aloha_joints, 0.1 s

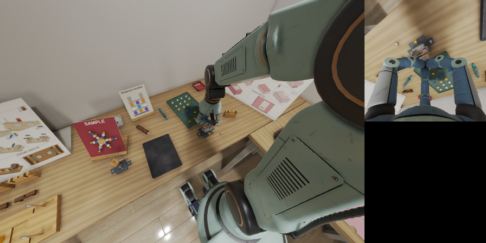R joints 16 -6 130 4 46 -50, 291 -87 118, 0 0 -100, 86 51 0, 4, tips 0 -10 132, 9 6 132, -9 4 132. Torso joints 166. Base. Head -28 55. Camera 44 176 605, 51 -27 -82, -47 -88 0
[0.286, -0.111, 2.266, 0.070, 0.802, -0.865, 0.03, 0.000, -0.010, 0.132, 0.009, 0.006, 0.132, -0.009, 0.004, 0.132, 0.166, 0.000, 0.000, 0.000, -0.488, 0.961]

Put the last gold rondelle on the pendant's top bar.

[0.283, -0.104, 2.272, 0.065, 0.788, -0.861, 0.00, 0.000, -0.007, 0.131, 0.005, 0.003, 0.129, -0.005, 0.002, 0.129, 0.166, 0.000, 0.000, 0.000, -0.488, 0.961]
